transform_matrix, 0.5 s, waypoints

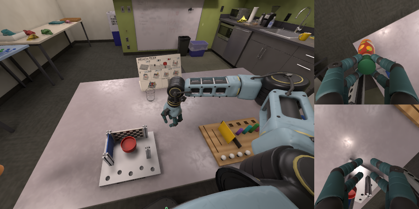R 421 -256 942, 1 0 -100, -95 -30 -1, 15, tips 19 -16 131, 19 16 131, -19 16 131, -19 -16 131. L 491 471 1146, 0 0 -100, 74 -67 0, 16, tips 19 16 130, 19 -16 130, -19 -13 130, -19 12 130. Base. Camera 128 -34 1425, 64 -31 -71, -43 -90 0
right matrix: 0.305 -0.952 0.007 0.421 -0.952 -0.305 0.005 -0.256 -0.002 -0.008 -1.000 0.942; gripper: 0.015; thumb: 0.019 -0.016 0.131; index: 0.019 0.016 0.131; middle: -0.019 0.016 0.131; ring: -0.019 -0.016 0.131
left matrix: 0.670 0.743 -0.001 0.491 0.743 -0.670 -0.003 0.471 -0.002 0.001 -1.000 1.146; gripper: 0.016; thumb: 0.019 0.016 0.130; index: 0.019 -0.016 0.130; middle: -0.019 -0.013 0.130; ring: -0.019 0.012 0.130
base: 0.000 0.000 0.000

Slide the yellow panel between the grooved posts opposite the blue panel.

right matrix: 0.673 -0.740 0.000 0.358 -0.740 -0.673 -0.001 -0.398 0.001 0.000 -1.000 0.937; gripper: 0.016
left matrix: 0.670 0.742 0.000 0.490 0.742 -0.670 -0.001 0.470 -0.001 0.001 -1.000 1.148; gripper: 0.000; thumb: 0.017 -0.009 0.117; index: 0.025 0.020 0.105; middle: -0.012 0.015 0.113; ring: -0.012 -0.017 0.113
